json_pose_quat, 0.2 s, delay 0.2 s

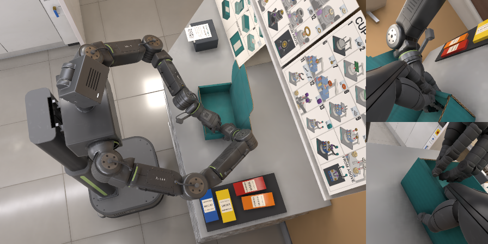R 543 -116 17, -3 0 -100, -34 94 1, 3, tips 17 37 102, 19 56 108, 3 49 107, -13 41 98, -23 43 90. L 498 -95 83, 26 -25 -93, -67 65 -36, 0, tips 12 -34 104, 18 -41 105, 3 -41 105, -11 -42 102, -23 -44 92. Base. Camera 261 -554 1534, 8 34 -94, 97 -25 -1
{"right": {"position": [0.543, -0.116, 0.017], "rotation": [0.015, 0.173, -0.985, -0.002], "gripper": 0.003, "thumb": [0.017, 0.037, 0.102], "index": [0.019, 0.056, 0.108], "middle": [0.003, 0.049, 0.107], "ring": [-0.013, 0.041, 0.098], "little": [-0.023, 0.043, 0.090]}, "left": {"position": [0.498, -0.095, 0.083], "rotation": [0.071, -0.384, 0.905, -0.166], "gripper": 0.000, "thumb": [0.012, -0.034, 0.104], "index": [0.018, -0.041, 0.105], "middle": [0.003, -0.041, 0.105], "ring": [-0.011, -0.042, 0.102], "little": [-0.023, -0.044, 0.092]}, "base": [0.000, 0.000, 0.000]}

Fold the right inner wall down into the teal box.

{"right": {"position": [0.542, -0.114, 0.020], "rotation": [0.013, 0.147, -0.989, -0.001], "gripper": 0.005, "thumb": [0.017, 0.036, 0.102], "index": [0.019, 0.060, 0.108], "middle": [0.002, 0.052, 0.107], "ring": [-0.013, 0.042, 0.098], "little": [-0.023, 0.045, 0.090]}, "left": {"position": [0.499, -0.095, 0.068], "rotation": [0.070, -0.386, 0.906, -0.159], "thumb": [0.013, -0.038, 0.103], "middle": [0.003, -0.040, 0.105], "ring": [-0.011, -0.043, 0.102]}}
